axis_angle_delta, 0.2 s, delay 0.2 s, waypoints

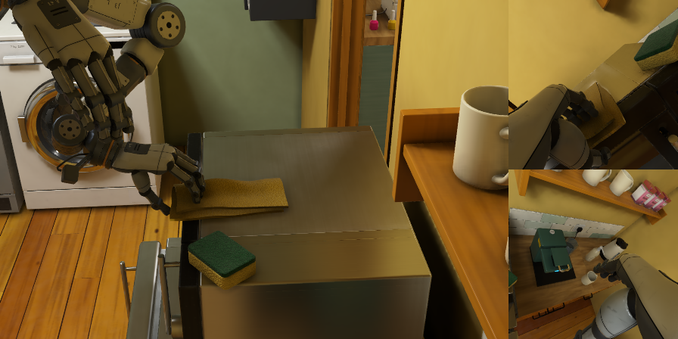R 436 43 327, 0 0 -100, 100 0 0, 96, tips 15 -12 123, 21 106 124, 4 106 125, -13 107 122, -28 104 102. L 291 289 7, 36 31 -88, -70 -53 -47, 48, tips 15 -15 124, 21 -77 125, 4 -79 126, -12 -79 122, -27 -81 109. Camera 1088 -380 700, -58 63 -52, 74 67 -2

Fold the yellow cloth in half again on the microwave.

right position: 0.0 0.0 0.0
left position: -0.2 -0.5 -1.2; rotation: 0.61 -0.76 0.23 16.1; gripper: 4.8; thumb: 0.0 0.0 0.0; index: 0.0 -0.1 0.0; middle: 0.0 0.0 -0.1; ring: 0.0 0.0 0.0; little: 0.0 0.0 0.0
